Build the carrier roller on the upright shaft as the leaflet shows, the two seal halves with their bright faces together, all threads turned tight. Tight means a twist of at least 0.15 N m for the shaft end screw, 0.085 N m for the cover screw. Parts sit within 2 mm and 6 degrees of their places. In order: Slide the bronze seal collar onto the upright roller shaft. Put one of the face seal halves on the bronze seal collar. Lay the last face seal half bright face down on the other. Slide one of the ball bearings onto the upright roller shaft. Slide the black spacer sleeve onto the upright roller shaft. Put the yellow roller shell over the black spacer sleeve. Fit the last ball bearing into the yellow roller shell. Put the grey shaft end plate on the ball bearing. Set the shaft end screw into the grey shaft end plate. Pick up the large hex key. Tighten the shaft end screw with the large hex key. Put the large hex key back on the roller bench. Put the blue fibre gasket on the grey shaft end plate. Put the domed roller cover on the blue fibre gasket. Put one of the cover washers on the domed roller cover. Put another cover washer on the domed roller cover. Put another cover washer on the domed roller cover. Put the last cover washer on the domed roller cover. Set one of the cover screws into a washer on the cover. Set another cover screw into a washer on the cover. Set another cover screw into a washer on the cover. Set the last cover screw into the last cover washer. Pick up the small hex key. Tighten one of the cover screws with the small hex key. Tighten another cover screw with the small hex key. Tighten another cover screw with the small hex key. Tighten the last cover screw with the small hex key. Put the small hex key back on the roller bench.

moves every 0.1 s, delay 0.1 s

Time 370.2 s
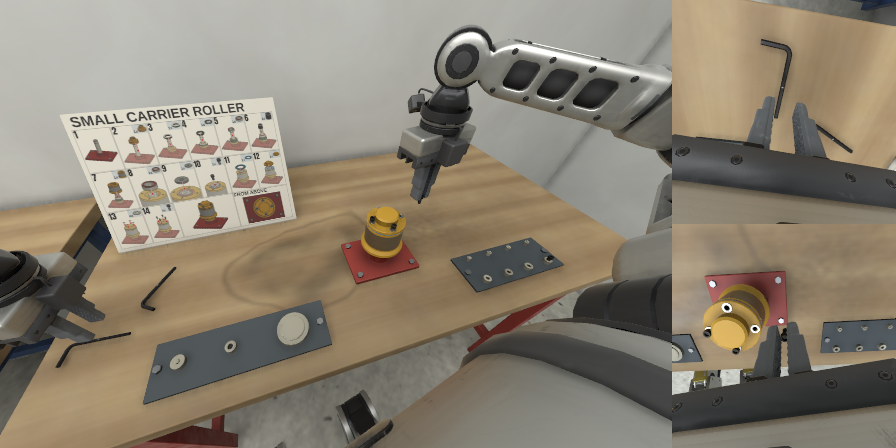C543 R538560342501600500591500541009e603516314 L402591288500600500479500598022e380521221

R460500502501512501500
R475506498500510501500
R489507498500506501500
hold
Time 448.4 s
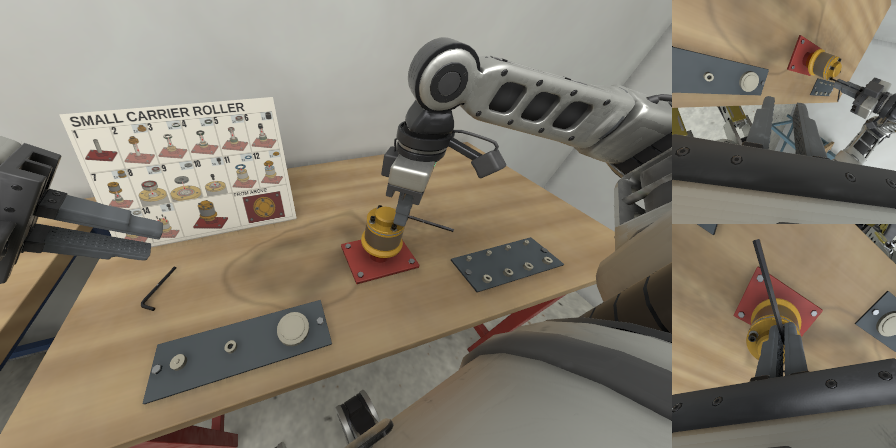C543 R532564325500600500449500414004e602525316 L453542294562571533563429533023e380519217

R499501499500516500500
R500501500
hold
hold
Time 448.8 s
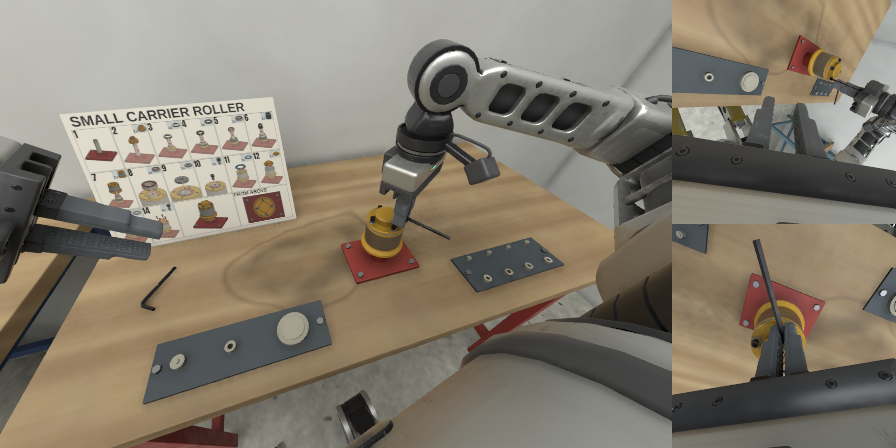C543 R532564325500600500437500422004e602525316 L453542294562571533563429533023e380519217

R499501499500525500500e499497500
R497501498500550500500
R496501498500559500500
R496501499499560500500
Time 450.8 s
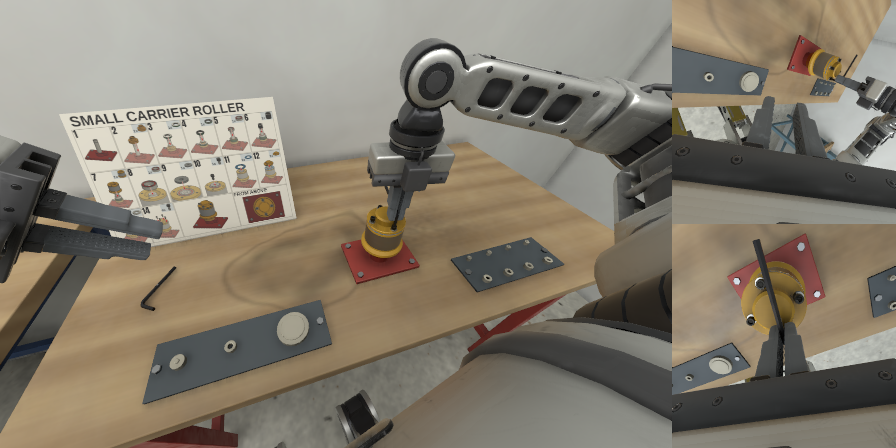C543 R530564329500600500599500487004e600522317 L453542294562571533563429533023e380519217

R504501498500561500500e504498496
R503501498500557499500e504495497
R502501498500543499500
R501500499500526500500
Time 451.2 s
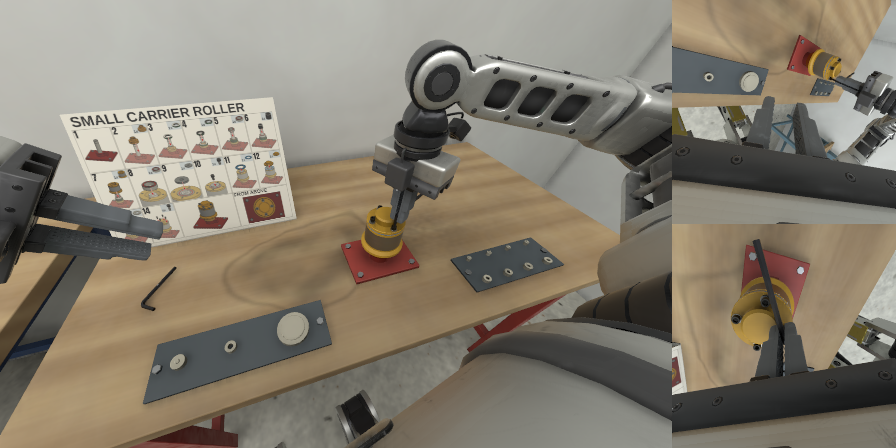C543 R532564328500600500560500420004e602521316 L453543294562571533563429533023e380519217

R500497500
R500494500500498500500
R499494502501475500500
R497498503500453500500
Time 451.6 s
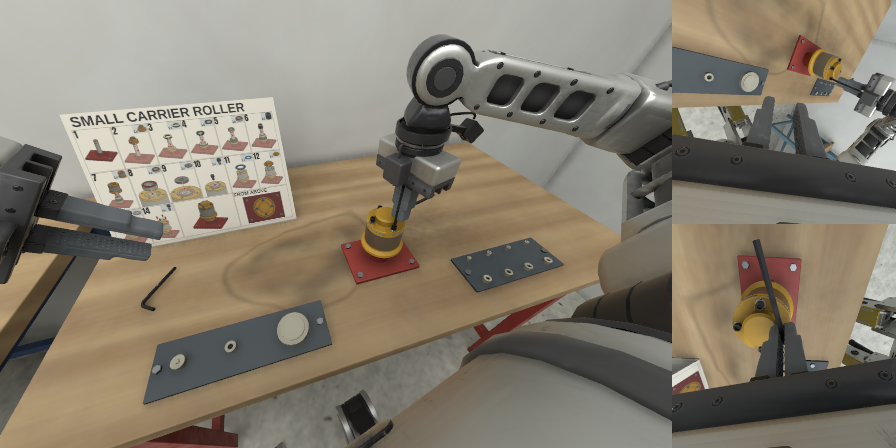C543 R532563328500600500565500424004e602521316 L453543294562571533563429533023e380519217

R496500502500442500500
R496500501500441500500
R496500500500441500500
R496500500500440500500
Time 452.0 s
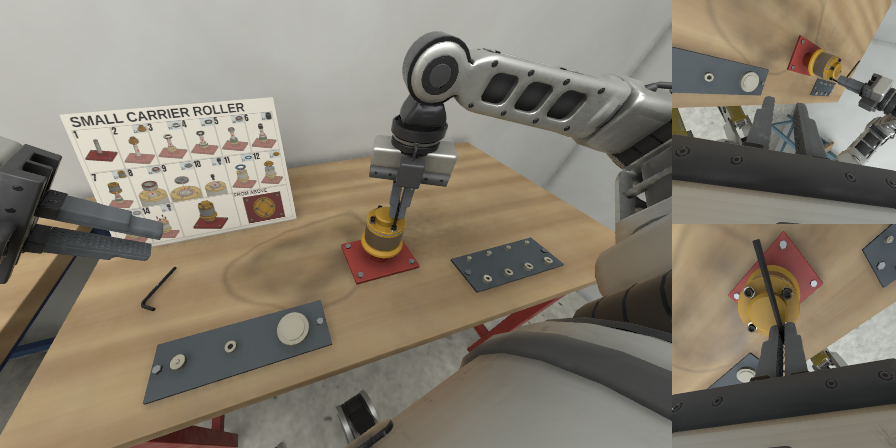C543 R530563328500600500600500499004e600522317 L453543294562571533563429533023e380519217

R496500499500440500500e497498502
R497500498500441500500
R497499497500441500500
R498500497500440500500
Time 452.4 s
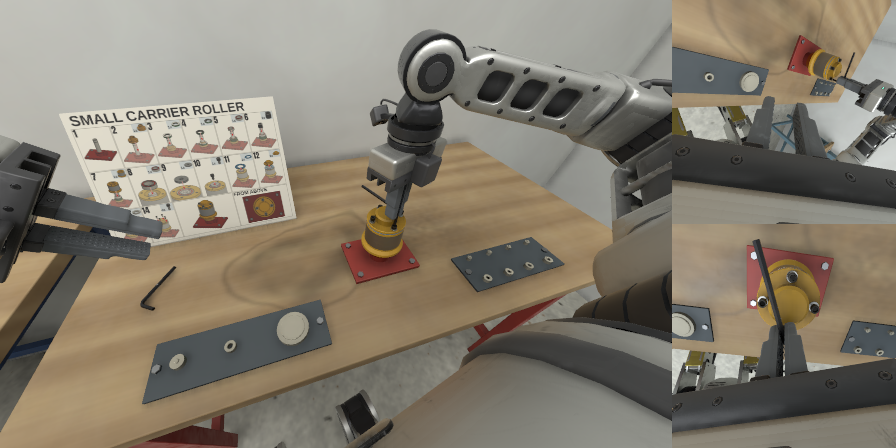C543 R528562328500600500564500577004e599522318 L453542294562571533563429533023e380519217

R498500496500440500500
R499500496500441500500
R500500496500441500500e499499500
R501501496500440500500e500498499
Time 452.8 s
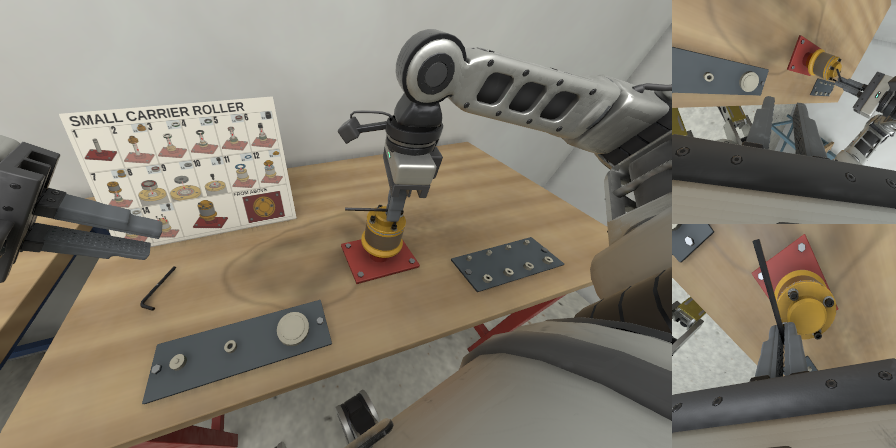C544 R528562326500600500482500598004e598523319 L453542294562571533563429533023e380519217

R502500496500440500500e502498498
R503500497500441500500
R504500498500441500500
R504500498500440500500
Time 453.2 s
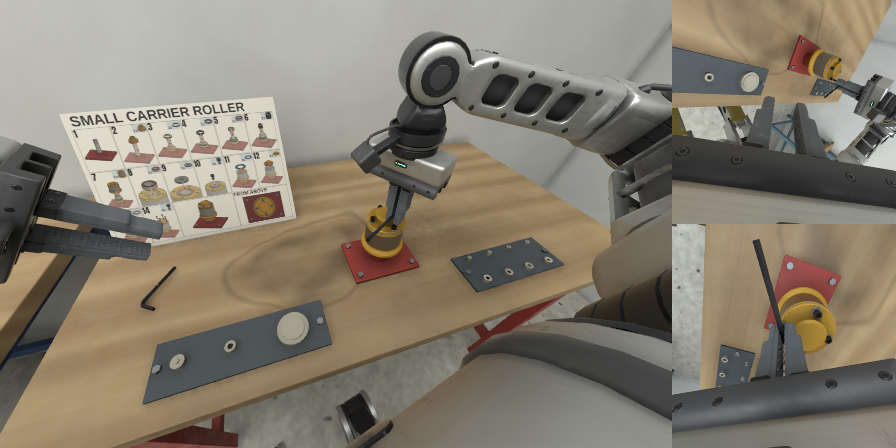C543 R529562325500600500412500548004e599523318 L453542294562571533563429533023e380519217

R504500499500440500500
R504500500500441500500
R504500501500441500500
R504500502500440500500e503500497
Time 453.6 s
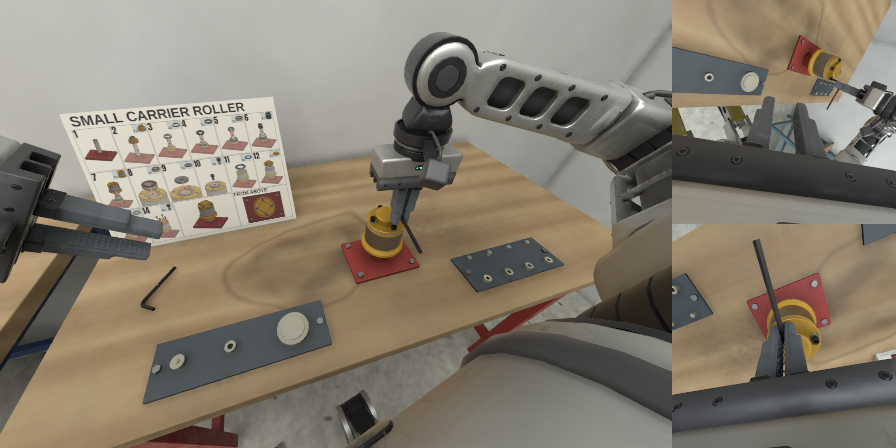C543 R531562325500600500407500463004e601524317 L453542294562571533563429533023e380519217

R503500503500440500500e504498497
R502500503500445500500
R501501502500466500500
R501503500
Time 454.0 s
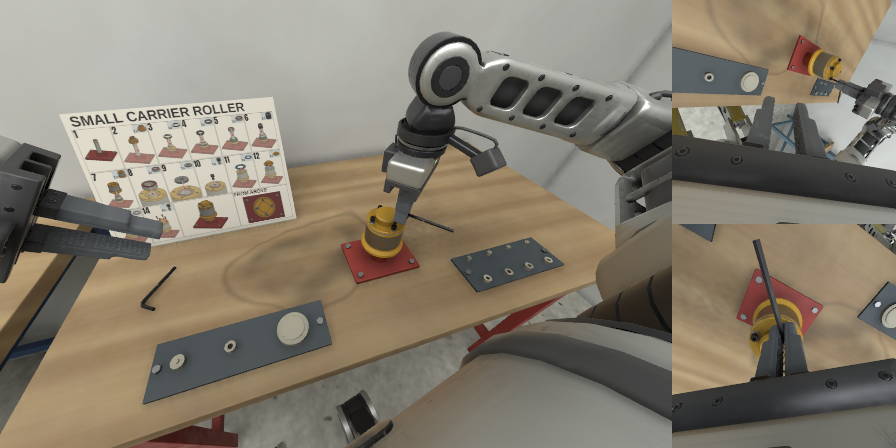C543 R532563326500600500455500410004e601524316 L453542294562571533563429533023e380519217

R500504500500500500500
R500504499500504500500
R499503499500513500500
R499503499500521500500
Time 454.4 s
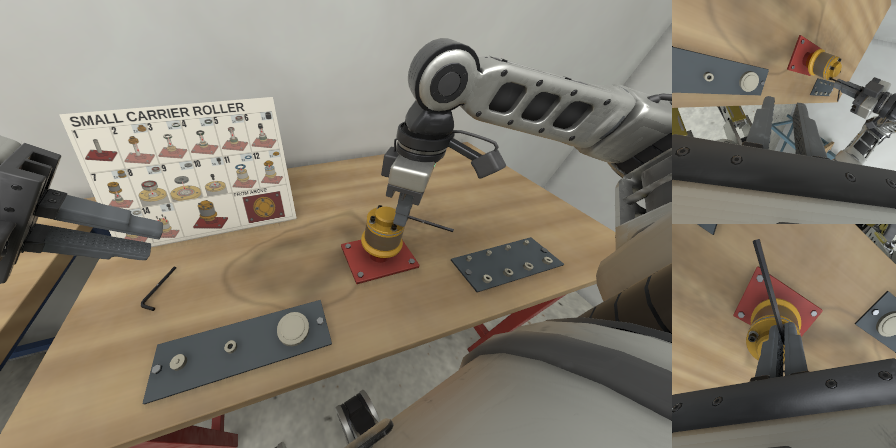C543 R532564325500600500449500414004e602524316 L453542294562571533563429533023e380519217

R499501499500516500500
R500501500
hold
hold
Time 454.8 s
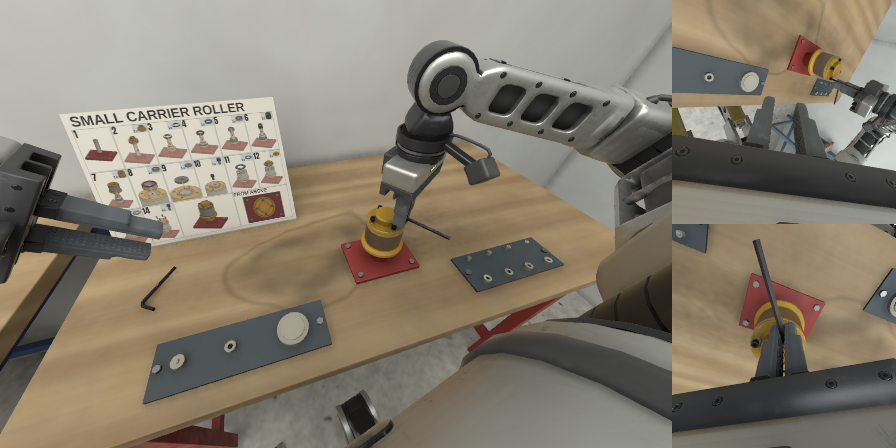C543 R532564325500600500437500422004e602524316 L453542294562571533563429533023e380519217

R499501499500525500500
R497501498500550500500
R496501498500560500500
R496501499500560500500e497497502
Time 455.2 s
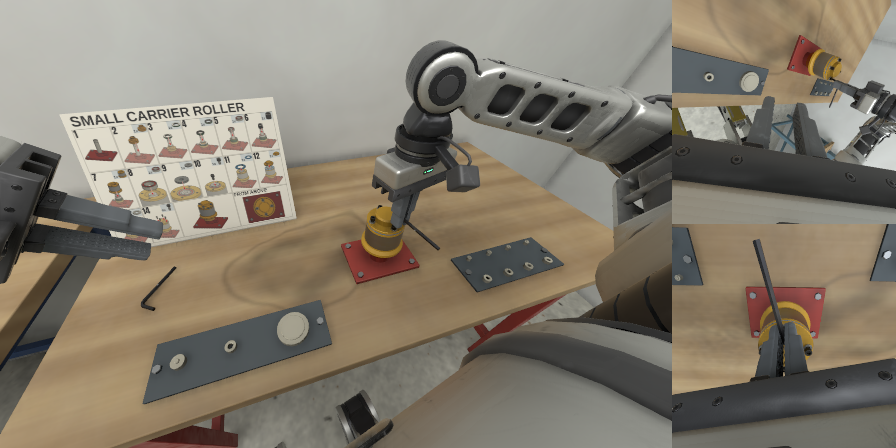C543 R531564325500600500405500469004e601525317 L453542294562571533563429533023e380519217

R496501500499561500500e497495502
R496501501499561500500
R496501502500560500500
R497501502500560500500
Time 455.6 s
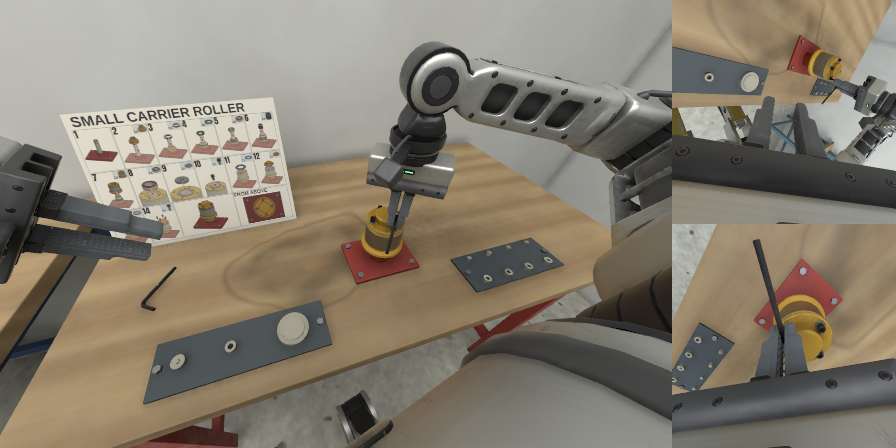C543 R529564325500600500416500554004e599524318 L453543294562571533563429533023e380519217

R497501503500560500500
R498501504500560500500
R499501504500561500500
R500501504500561500500e501497499
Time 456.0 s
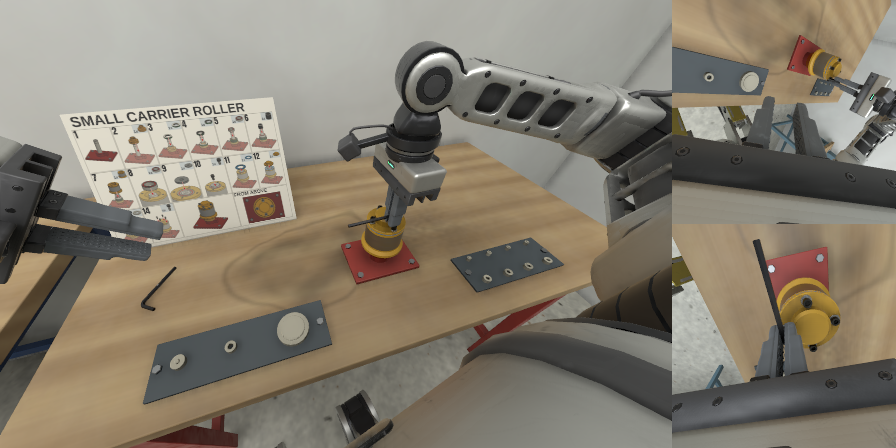C543 R528564326500600500490500599004e599524318 L453543294562571533563429533023e380519217

R501501504500560500500e500495499
R502501504500560500500
R502501504500560500500
R503501503500560500500
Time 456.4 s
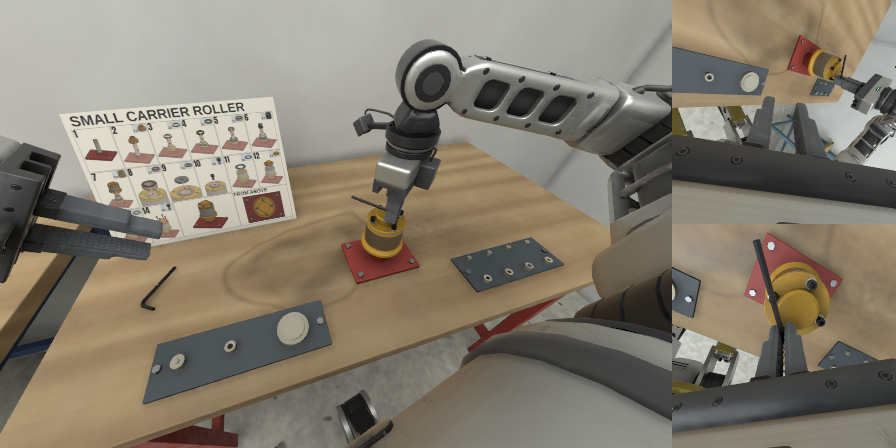C543 R529564328500600500571500570004e599522318 L453542294562571533563429533023e380519217

R504501502500560500500
R504501501500557500500
R502501501500536500500
R501501500500513500500
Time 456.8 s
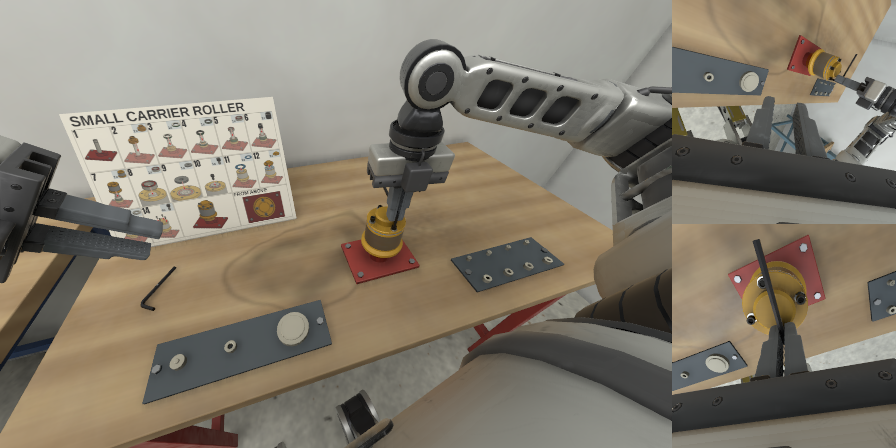C543 R530564329500600500600500504004e600523317 L453542294562571533563429533023e380519217

hold
hold
R501501500500511500507
R502501500500521500500
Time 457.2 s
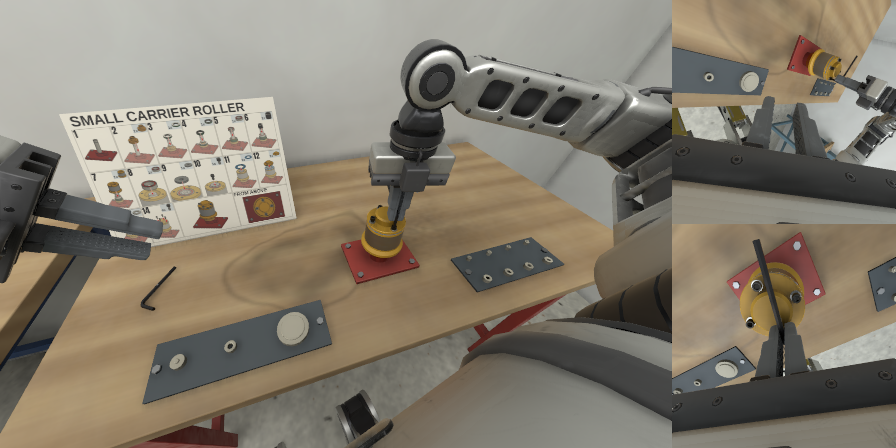C543 R530564329500600500600500495005e600523317 L453542294562571533563429533023e380519217

R502501500500525500500e501496498
R502501500500525500500
R502501500500523500500
R502501500500521500500
